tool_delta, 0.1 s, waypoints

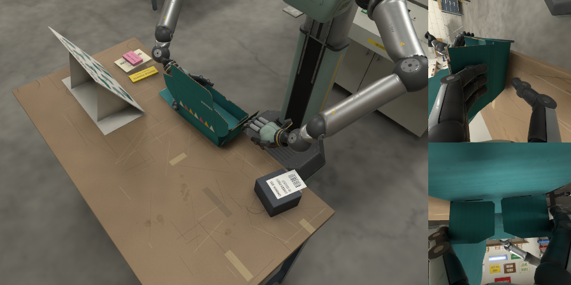R -75 1002 1012, 61 50 -61, 71 -1 70, 126, tips 0 -95 132, 23 89 137, 0 91 136, -23 92 134. L 147 970 799, -56 57 60, 39 82 -41, 43, tips 0 31 145, 23 -30 147, 0 -30 146, -23 -30 146. Base. Camera 1053, 1 79 61, 100 -1 0

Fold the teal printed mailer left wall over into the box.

R500500500500500499500t500502501i500500500m500498501r500500500 L500487512497500500499t500500500i500500500m500500500r500500500 B499500500
